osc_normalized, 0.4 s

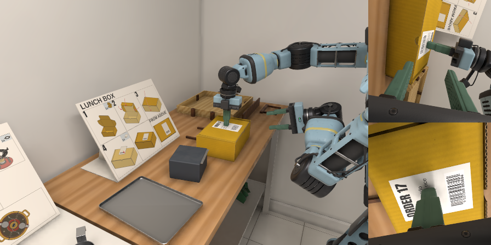R 565 -65 947, 0 0 -100, -99 -16 0, 0. L 383 -89 990, 95 15 -26, 26 3 97, 50. Base. Camera 114 882 1381, 54 -75 -38, -82 -58 -2

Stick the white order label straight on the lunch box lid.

[-0.068, -0.010, 0.055, 0.000, 0.000, 0.000, 1.00, 0.000, 0.000, 0.000, 0.000, 0.000, 0.000, 0.09, 0.000, 0.000, 0.000]
